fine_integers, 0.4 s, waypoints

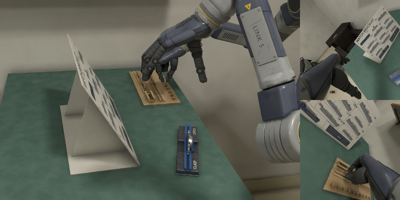R 520 -238 93, 5 -17 -98, 97 23 1, 0, tips 15 39 125, 16 55 126, 6 44 67, -10 41 59, -22 40 54. L 437 321 342, 0 0 -100, -100 0 0, 96, tips 15 12 123, 21 -106 124, 4 -106 125, -13 -107 122, -28 -104 102. Base. Camera 370 1132 676, 13 -89 -44, -99 -16 3
51956,-23787,9315,18622,23419,-1573,0,1501,3943,12481,1610,5525,12566,636,4371,6674,-959,4102,5927,-2153,3993,5392,43716,32080,34156,-22204,22219,-34,9600,1504,1201,12308,2110,-10567,12423,401,-10621,12530,-1254,-10690,12154,-2815,-10437,10222,0,0,0

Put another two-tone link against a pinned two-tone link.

45851,-9841,9213,19735,22648,-1704,90,1595,4604,12293,1700,4898,12367,630,4363,6651,-963,4111,5904,-2130,4000,5400,43724,32106,34147,-22204,22217,-37,9600,1501,1197,12309,2112,-10565,12424,401,-10619,12530,-1257,-10691,12154,-2817,-10436,10223,12,2,-2
